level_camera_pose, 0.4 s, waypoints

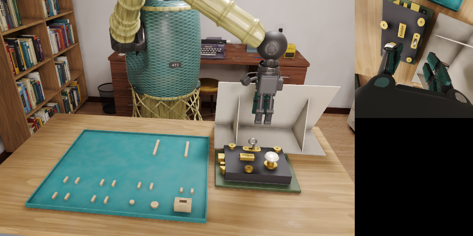R 281 445 848, 0 100 0, 12 0 99, 60. Base. Camera 641, 0 48 88, 100 0 0
R570611462500600500512500599060 B500500500

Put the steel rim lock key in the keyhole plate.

done
